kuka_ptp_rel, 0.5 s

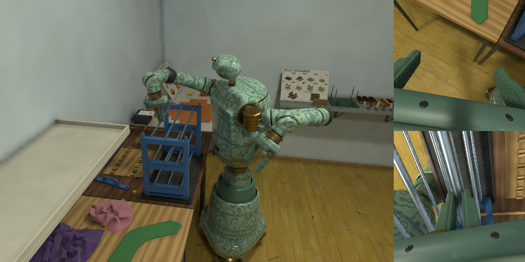R joints 119 9 -91 71 -101 121 -37, 487 3 344, -18 10 -98, 85 -48 -21, 10. L joints 87 146 -64 130 139 -70 -9, 243 526 343, 63 0 -78, -18 -97 -15, 110. Torso joints 292. Base. Camera 819 1394 1004, -32 -83 -46, -94 35 2

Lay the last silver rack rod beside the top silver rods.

R: PTP_REL {A1 -0.11, A2 0.17, A3 0.04, A4 0.27, A5 -0.01, A6 -0.11, A7 0.17}
R: GRIP(35.8)
